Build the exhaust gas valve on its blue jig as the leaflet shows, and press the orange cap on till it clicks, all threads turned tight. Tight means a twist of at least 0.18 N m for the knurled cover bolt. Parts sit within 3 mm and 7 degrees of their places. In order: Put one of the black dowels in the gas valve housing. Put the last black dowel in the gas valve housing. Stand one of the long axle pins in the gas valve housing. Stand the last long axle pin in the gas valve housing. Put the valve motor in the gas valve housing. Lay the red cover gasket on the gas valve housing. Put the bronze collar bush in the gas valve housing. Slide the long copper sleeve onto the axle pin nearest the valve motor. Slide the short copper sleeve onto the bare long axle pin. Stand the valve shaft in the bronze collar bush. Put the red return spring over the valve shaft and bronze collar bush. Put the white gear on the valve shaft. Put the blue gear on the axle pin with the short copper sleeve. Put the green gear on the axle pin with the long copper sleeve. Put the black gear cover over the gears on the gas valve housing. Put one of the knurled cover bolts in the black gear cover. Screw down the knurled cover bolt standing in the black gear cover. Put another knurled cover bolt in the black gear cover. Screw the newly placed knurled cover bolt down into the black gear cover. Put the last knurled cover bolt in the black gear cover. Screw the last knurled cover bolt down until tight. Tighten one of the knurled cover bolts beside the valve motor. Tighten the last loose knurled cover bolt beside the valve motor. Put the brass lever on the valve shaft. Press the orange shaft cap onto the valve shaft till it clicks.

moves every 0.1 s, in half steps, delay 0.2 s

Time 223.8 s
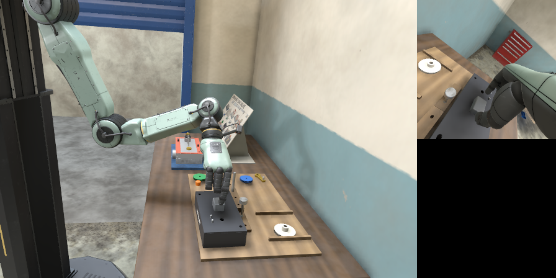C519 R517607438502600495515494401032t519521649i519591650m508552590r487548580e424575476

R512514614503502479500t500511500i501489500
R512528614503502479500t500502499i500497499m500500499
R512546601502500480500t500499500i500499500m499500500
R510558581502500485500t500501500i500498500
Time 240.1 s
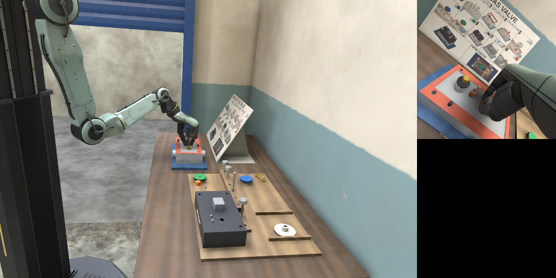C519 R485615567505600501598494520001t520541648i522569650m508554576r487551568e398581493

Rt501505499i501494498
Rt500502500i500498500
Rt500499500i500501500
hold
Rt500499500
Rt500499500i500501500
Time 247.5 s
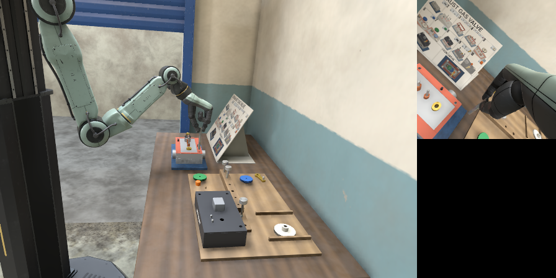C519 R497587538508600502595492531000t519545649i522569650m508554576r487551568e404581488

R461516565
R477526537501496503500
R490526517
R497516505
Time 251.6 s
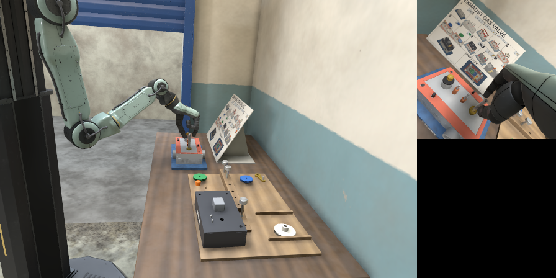C519 R486600556511599504593488534014t520533649i520581650m508551581r487549574e395583487

R520502447501498503500m499500503
R530518421503496504500m499500503r500500501
R538530402503496504500m500501502
R541536394503496504500
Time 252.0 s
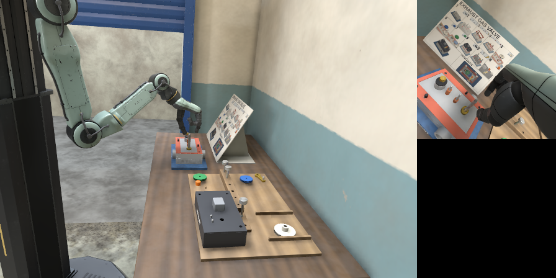C519 R488595550510599504593489534020t519529649i520584650m508552587r487548579e396582487

R541538394503496504500
R540540396503496504500
R541540397503496504500
R542538395503496504500
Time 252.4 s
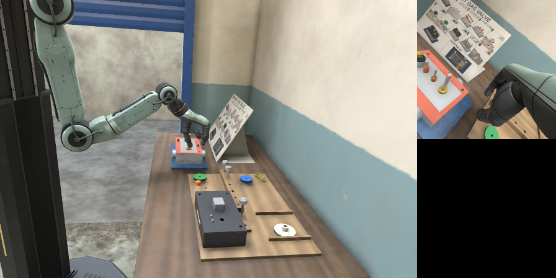C519 R497603528506600507592491538021t519528649i520584650m508553589r487548580e393583481

R541538394503496504500
R541540394501496503500
R541538394500496504500
R540538396500496504500
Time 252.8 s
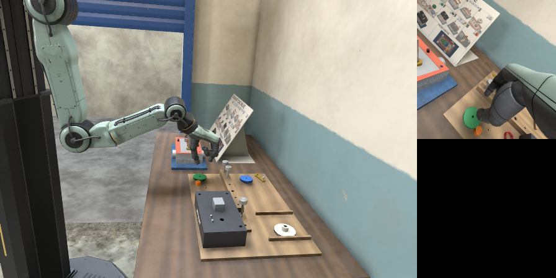C519 R505612505503599511591493541021t519528649i520584650m508553589r487548580e396583478

R538534402501498503500
R534530414501498503500
R525522434501498503500
R517516457
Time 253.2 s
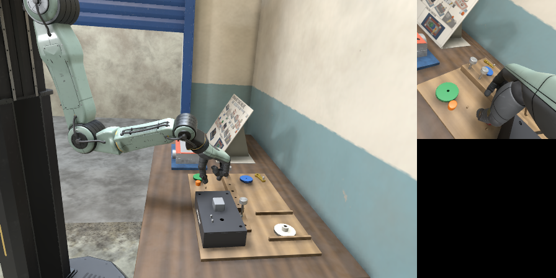C519 R514620482499599512590495544021t519528649i520584650m508553589r487548580e406581474

R509508480
hold
hold
hold
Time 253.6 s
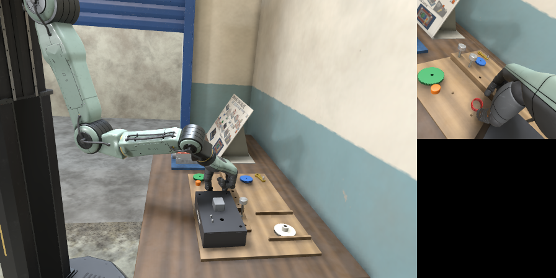C519 R518624472498599513589496545021t519528649i520584650m508553589r487548580e412579470

hold
hold
R493506508
R489512515
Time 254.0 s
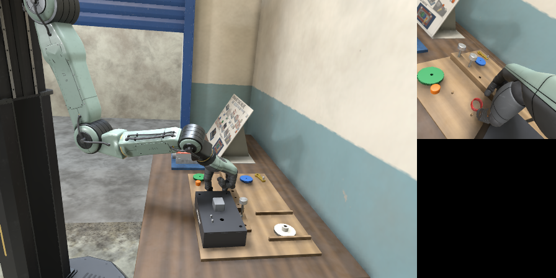C519 R518624472498599513589496545021t519528649i520584650m508553589r487548580e412579470

R493516512
R497514505
R500516500
R500514500
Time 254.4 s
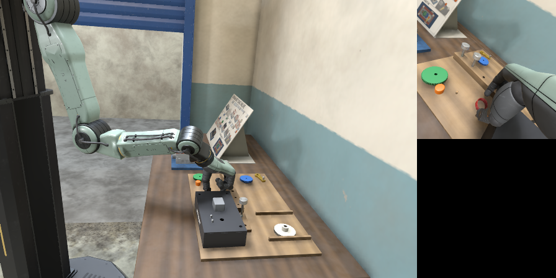C519 R517626474498599512589496545021t519528649i520584650m508553589r487548580e410580471

R500514500
hold
Rt499500500
hold
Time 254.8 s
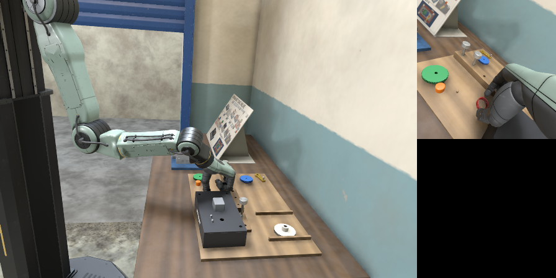C519 R517627474498599512589496545021t520528648i520584650m508553589r487548580e410580471

R500510500
R500496500
R500480500t498500501
R501470498
R501474494t500500501
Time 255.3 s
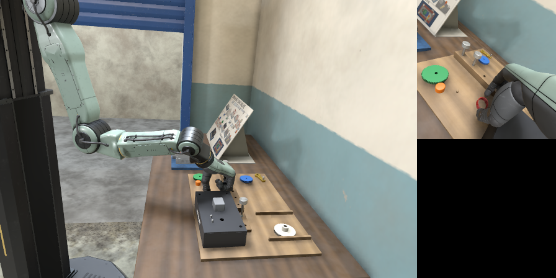C519 R516627474497599512589497545021t520529648i520584650m508553589r487548580e411580471

R504492489t501500500
R508510486
hold
hold
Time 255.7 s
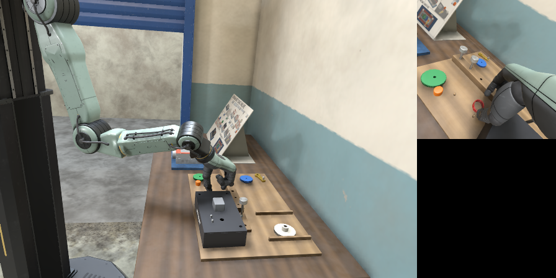C519 R517622473498599512589496544021t519528649i520584650m508553589r487548580e411580471

hold
hold
hold
hold
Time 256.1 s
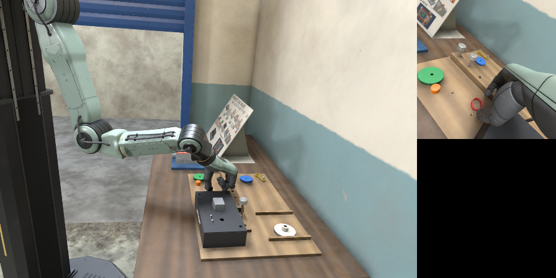C519 R518624472498599513589496545021t519528649i520584650m508553589r487548580e412579470

R495508509
R491514516499498502500
R493516512
R500514504500500500500
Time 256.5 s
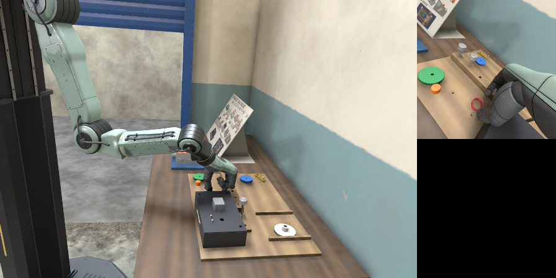C519 R517624473498599513589496544021t519528649i520584650m508553589r487548580e411580470

R500516500
R500514500
hold
R499514502t499500500
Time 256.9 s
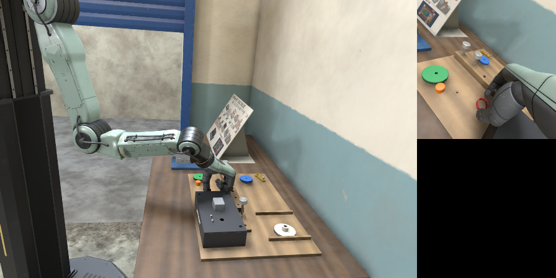C519 R517627474497599512589497545021t520528649i520584650m508553589r487548580e411580471

hold
hold
R500496500t499500500
R500480500
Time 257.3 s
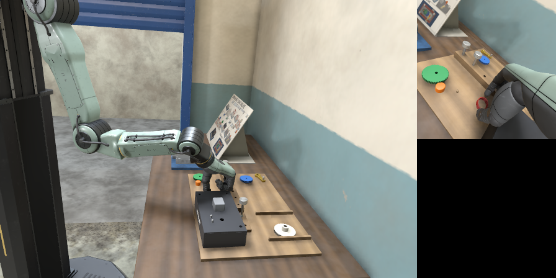C519 R517627474497599512589497545021t520528649i520584650m508553589r487548580e411580471

R502472497
R501476494
R506492490
R508508486
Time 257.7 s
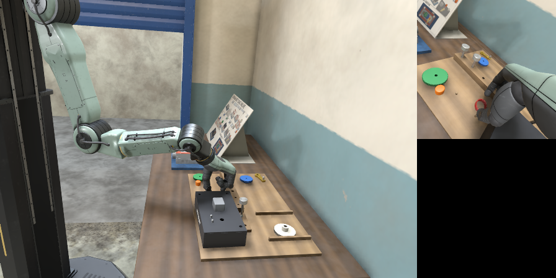C519 R517624474497599512589497545021t519529649i520584650m508553589r487548580e411580471

R507510492
hold
hold
R498500499
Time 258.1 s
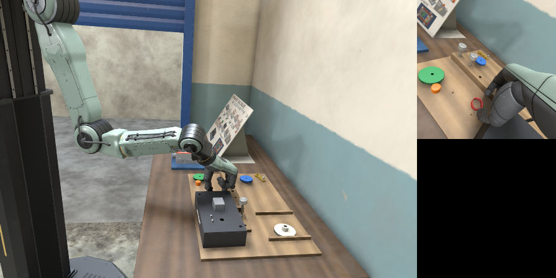C519 R518624472497599512589497545021t519529649i520584650m508553589r487548580e413579470

R497502501
R495508509
R491512516
R492514514
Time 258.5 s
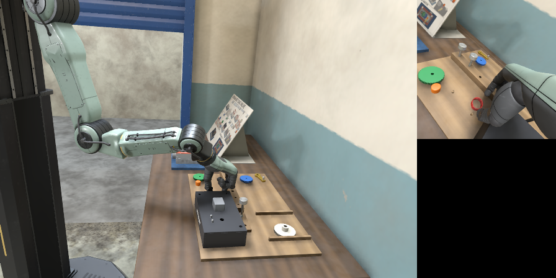C519 R518624472497599512589497545021t519529649i520584650m508553589r487548580e412579470

R497514505
R500514500
R501514498
R500514500
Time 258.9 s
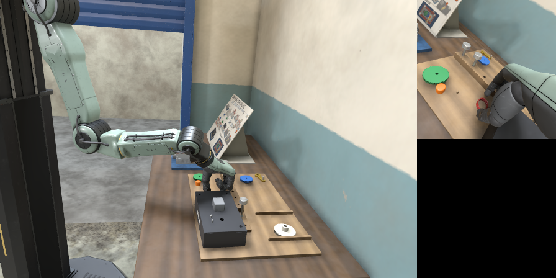C519 R516627474497599512589497545021t519529649i520584650m508553589r487548580e410580471

hold
hold
R500496500
R500480500
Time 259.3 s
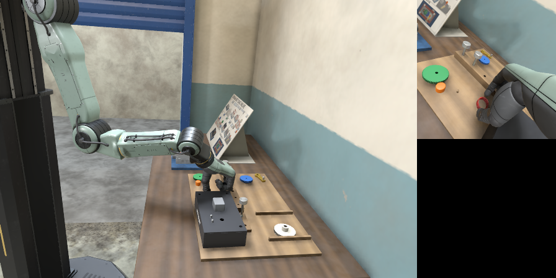C519 R516627474497599512589497545021t520529648i520584650m508553589r487548580e411580471

R502470497
R502474492501500498500
R504492489
R507510488
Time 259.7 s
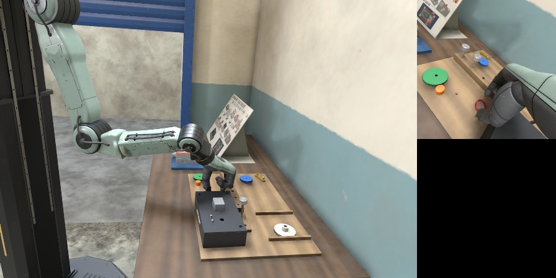C519 R517624474497599512589497545021t519528649i520584650m508553589r487548580e411580471

R507512492
hold
hold
hold
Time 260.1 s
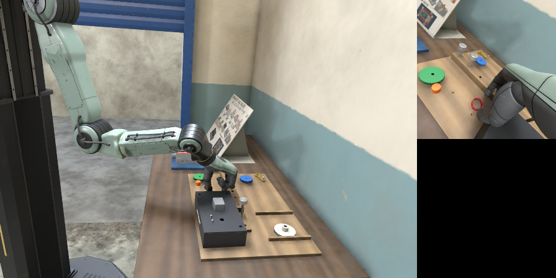C519 R518624472498599513589496545021t519528649i520584650m508553589r487548580e412579470

hold
R495506509
R491512516
R492516514
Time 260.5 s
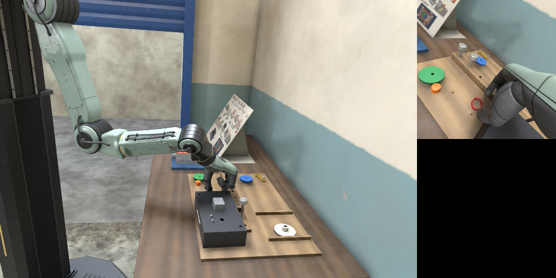C519 R518624472498599513589496545021t519528649i520584650m508553589r487548580e412579470

R497514505
R500514500
R500514500
R500514500
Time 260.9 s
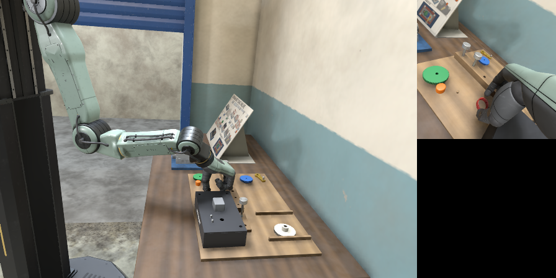C519 R516627474498599512589497545021t519528649i520584650m508553589r487548580e410580471

hold
hold
R499488502
R499464502503504499500
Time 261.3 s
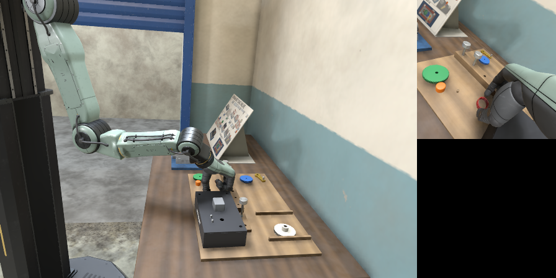C519 R516627474497599512589497545021t520529648i520584650m508553589r487548580e411580471

R500454500503518499500
R498460499504532500500
R496476500506546501500
R496488500509556500500
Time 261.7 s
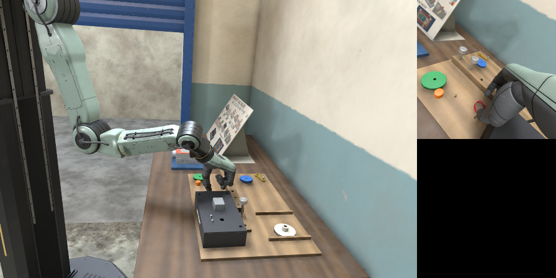C519 R516621474498599513592497540021t519528649i520584650m508553589r487548580e410580471

R495494502509560500500
R495498502510560499500
R495500502508558498500
R495500502506556497500
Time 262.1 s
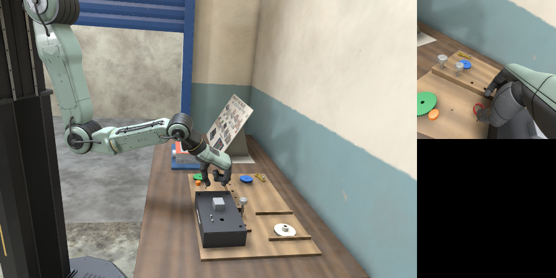C519 R516617475504598519600496500021t519528649i520584650m508553589r487548580e401582475

R496500503506554497500
R496500503506554497500
R495502502505554496500
R494500503506554494500
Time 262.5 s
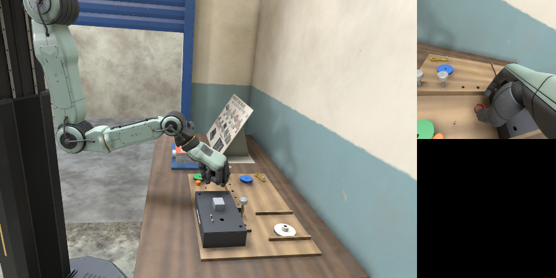C519 R515617475515597521591495458021t519528649i520584650m508553589r487548580e394583477

R494500503506556494500
R495500504504558493500
R497502505504558493500
R497502505503558495500
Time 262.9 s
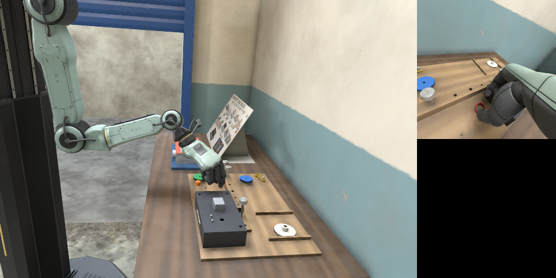C519 R514617475527595517565495425021t519528649i520584650m508553589r487548580e392583478

R497500505501560494500
R496502507501560494500
R496502507501560494500
R496502507499562493500
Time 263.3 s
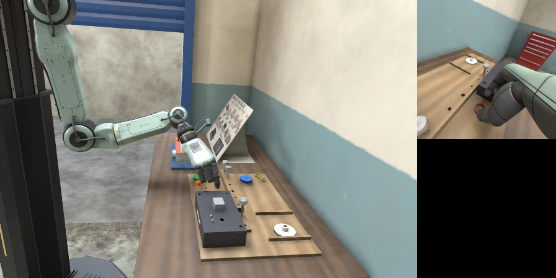C519 R514617475538592504526494404021t519528649i520584650m508553589r487548580e398583481

R498502508499560493500
R499506506498554495500
R499510506499546497500
R500516504498534499500
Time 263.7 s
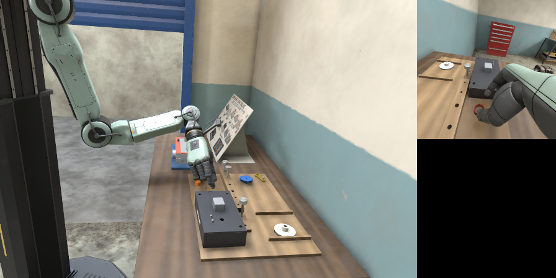C519 R513617476543589485480494402021t519528649i520584650m508553589r487548580e410580487

R499516502500520500500
hold
hold
hold
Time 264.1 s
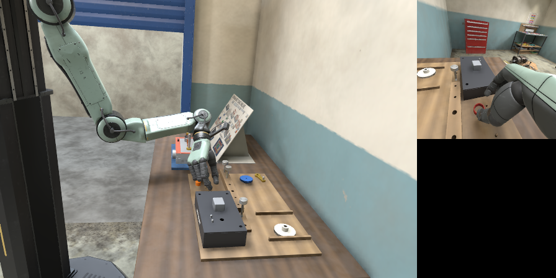C519 R513620476540588473455493411021t519528649i520584650m508553589r487548580e420576491

hold
R509514496
R518526492
R513534493
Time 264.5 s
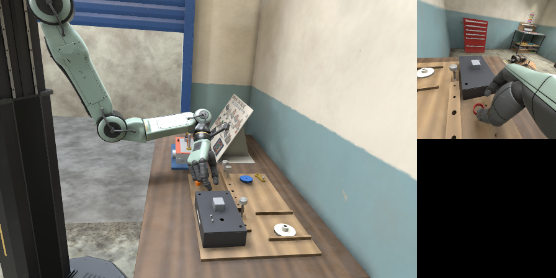C519 R513620476539588474455494411021t519528649i520584650m508553589r487548580e420576491

R505534498500500500500
R500526500
R500516500
R498510499
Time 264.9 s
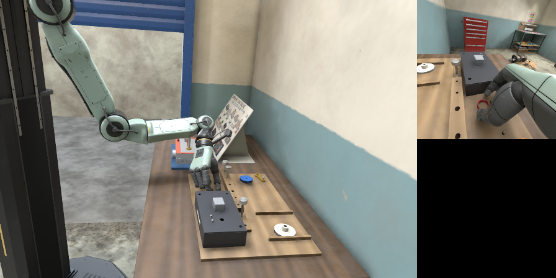C519 R515627475539588473455493411021t519528649i520584650m508553589r487548580e422575491

Rt500499500
hold
R501506498
R501502498
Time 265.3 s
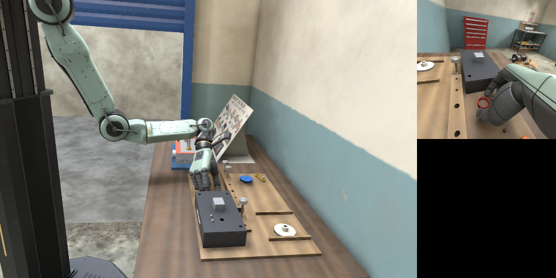C519 R515628475540588474455494411021t520529648i520584650m508553589r487548580e422575491

R501484498
R501462498
R497454501
R494460503
R488480505
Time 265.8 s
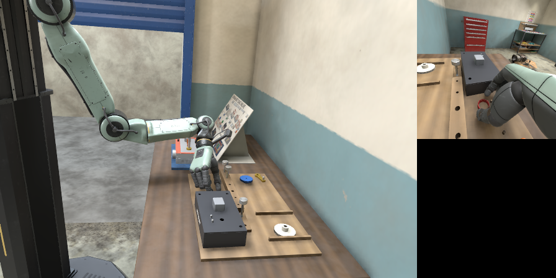C519 R515625475539588474455494411021t519528648i520584650m508553589r487548580e422576491

R488500505
R491506504
hold
hold
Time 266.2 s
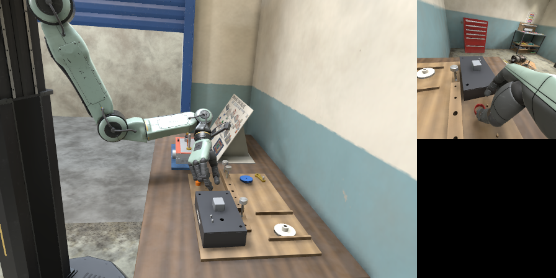C519 R513620476539588474455494411021t519528648i520584650m508553589r487548580e420576491

hold
R510514494
R518526492
R513532493
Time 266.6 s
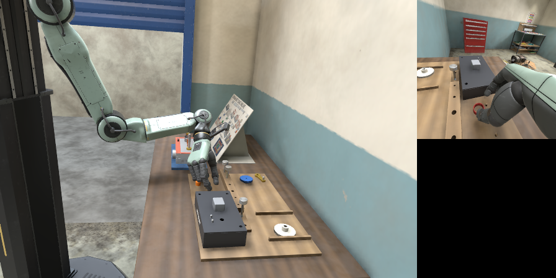C519 R513620476539588474455493411021t519528648i520584650m508553589r487548580e420576491

R505534498
R500526500
R500516500
R498508499
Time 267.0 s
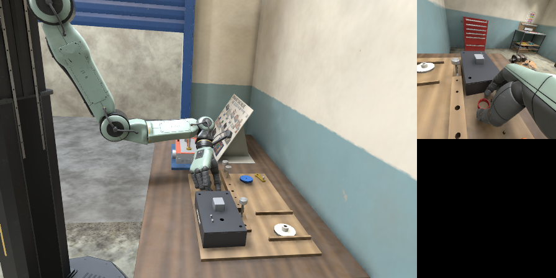C519 R515628475539588473455493411021t519528648i520584650m508553589r487548580e422575491

hold
R501506498499502502500
hold
hold
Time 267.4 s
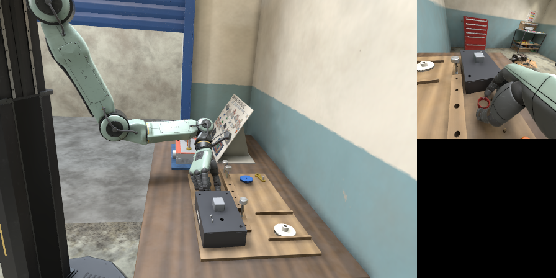C519 R515628475540588474455494411021t520528648i520584650m508553589r487548580e422575491

R499484497t499499501
R499464497
R498454499
R494458503
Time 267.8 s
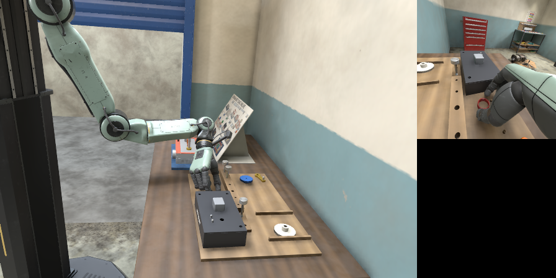C519 R515626475539588473454493411022t519528649i520584650m508553589r487548580e423575491

R490480506
R487500507
R491506504
hold
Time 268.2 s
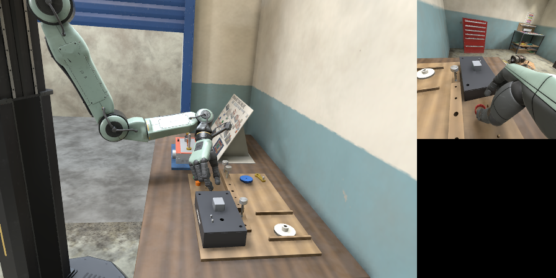C519 R513620476539588473454493411022t519528649i520584650m508553589r487548580e422576491

hold
hold
R509512496
R518526492
R514534492500498500500
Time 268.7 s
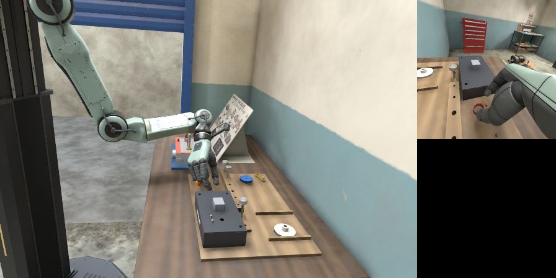C519 R513620476539588473454493412022t519528649i520584650m508553589r487548580e421576491

R505534496
R498526499
R499516502
R500508500
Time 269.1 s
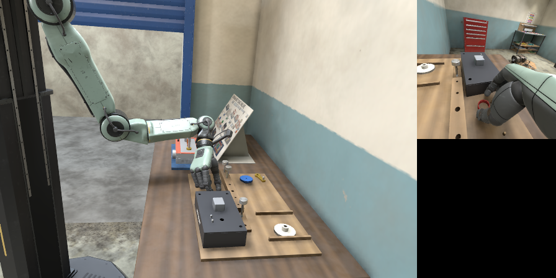C519 R515627475539588473455493411022t519528649i520584650m508553589r487548580e422575491

hold
Rt499499500
hold
R501504498
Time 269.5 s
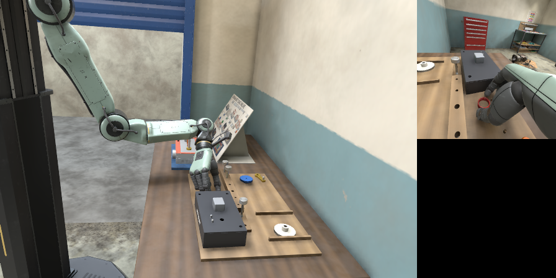C519 R515628475539588474455494411021t520529649i520584650m508553589r487548580e422575491

R501484498t499499500
R498464499
R497454501
R494460503
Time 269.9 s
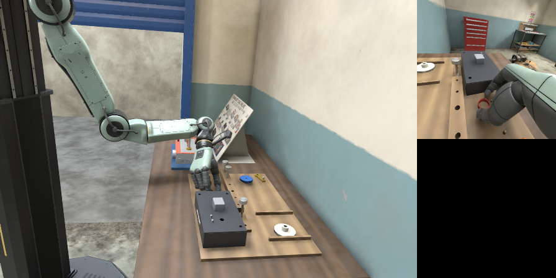C519 R515626475539588474455493411021t519528649i520584650m508553589r487548580e422575491

R490480506
R487500507
R491506504
R496504503
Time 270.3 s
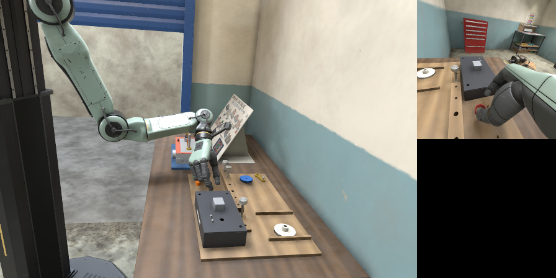C519 R513619476539588473455493411021t519528649i520584650m508553589r487548580e421576491

hold
hold
R509512496
R517526494
R514532496
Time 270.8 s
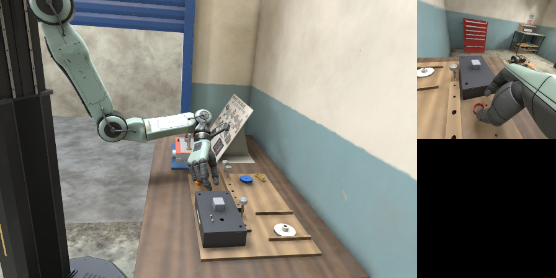C519 R513620476539588473455493411021t519528649i520584650m508553589r487548580e420576491

R505532498
R501526498
R498518499
hold
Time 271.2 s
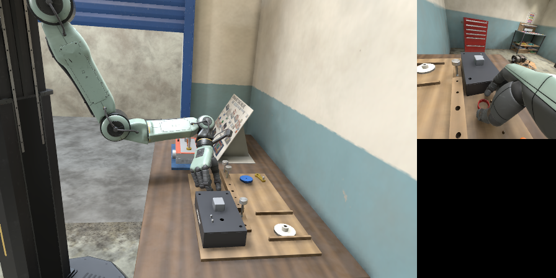C519 R515627475539588473455493411021t519528649i520584650m508553589r487548580e423575491

R498506499500500500500
R501506498
hold
hold
